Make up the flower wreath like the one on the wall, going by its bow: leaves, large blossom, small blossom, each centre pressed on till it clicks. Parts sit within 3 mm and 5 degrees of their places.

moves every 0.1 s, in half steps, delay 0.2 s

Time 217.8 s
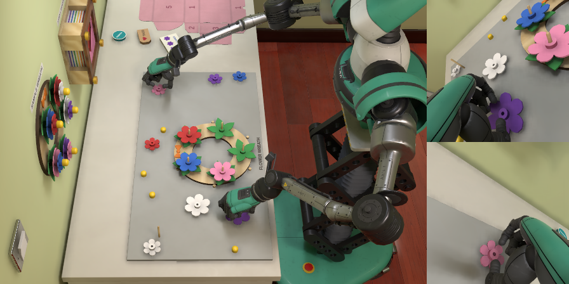C551 R455868618500600500402500519016t517526606i517568608m506544574r490540566l479539560e558798639 L522866486500600500600500495016t517475607i517431608m506457574r490460566l479461560e596779426

hold
L501512503t500497499i500503500
L501524503t500495499i500505500
L501522503
L500512500i500505500
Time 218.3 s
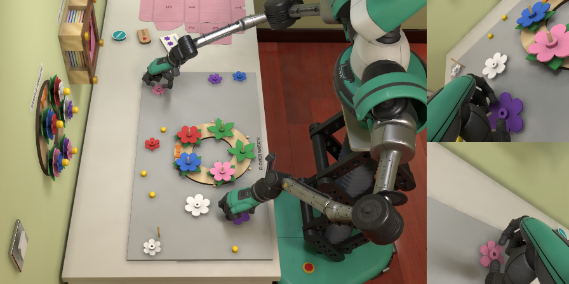C551 R455868618500600500402500519016t517526606i517568608m506544574r490540566l479539560e558798639 L522868486500600500600500495014t517474607i517433608m506457574r490460566l479461560e595781426

Lt500498500i500505500
Lt500501500
Lt500504500i501505500
Lt500501500i500501500
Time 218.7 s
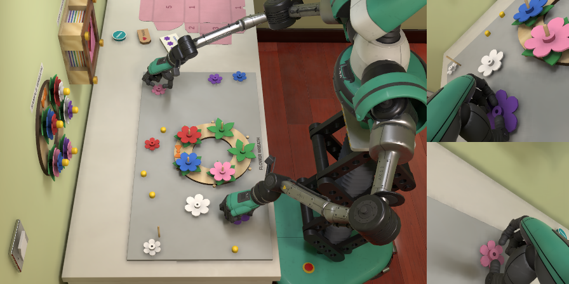C551 R455868618500600500402500519016t517526606i517568608m506544574r490540566l479539560e558798639 L522870486500600500600500495007t517470606i518439608m506457574r490460566l479461560e594781426

Lt500499500i500501499m500500498r500500498l500499498
Lr500500497
Lt500498500m500500497l500500498
Li500501500r500500498l500500498
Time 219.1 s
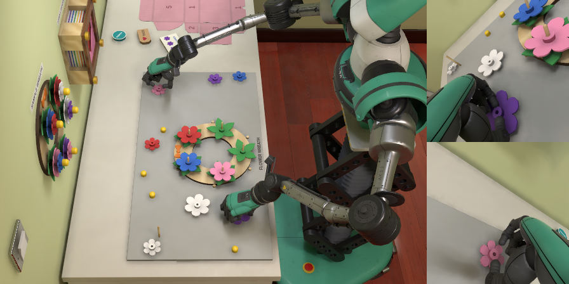C551 R455868618500600500402500519016t517526606i517568608m506544574r490540566l479539560e558798639 L522870486500600500600500495007t517471606i518440607m506457573r490460565l479461559e594781426

Lm500500498
hold
hold
L500498500
